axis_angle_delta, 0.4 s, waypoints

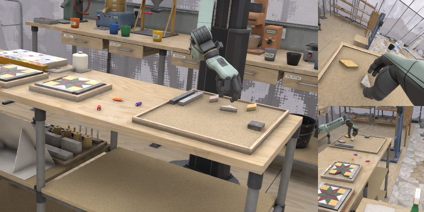R 420 404 75, -16 4 -99, 13 99 2, 48, tips 19 23 149, 31 90 150, 8 90 150, -13 49 80. Base. Camera 1836 1290 535, -71 -63 -31, -68 73 8

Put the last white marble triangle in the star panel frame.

position: -0.8 1.9 -0.5; rotation: 0.16 0.11 0.98 3.9; gripper: 4.8; thumb: 0.0 0.0 0.0; index: 0.0 0.0 0.0; middle: 0.0 0.0 0.0; ring: 0.0 0.0 0.0
base: 0.0 0.0 0.0
